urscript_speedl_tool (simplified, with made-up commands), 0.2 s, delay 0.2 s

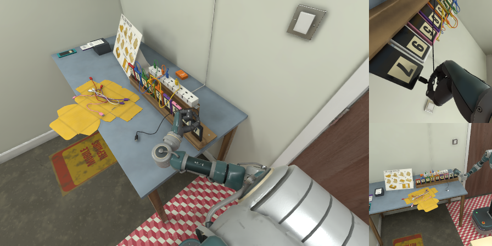R 59 513 461, 91 -8 41, -42 -11 90, 0, tips 17 39 107, 19 51 108, 6 45 63, -10 43 56, -22 42 50. Base. Head -39 50. Camera 1508, 0 77 64, 100 0 0

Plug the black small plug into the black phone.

speedl(in_tool([0.002, -0.003, 0.000, 0.00, 0.00, 0.00]), a=5)
rq_move(255)
set_thumb([0.000, 0.000, 0.000])
set_index([0.000, 0.000, 0.000])
set_middle([0.000, 0.000, 0.000])
set_ring([0.000, 0.000, 0.000])
set_little([0.000, 0.000, 0.000])
set_base([0.000, 0.000, 0.00])
set_head([0.00, 0.00])
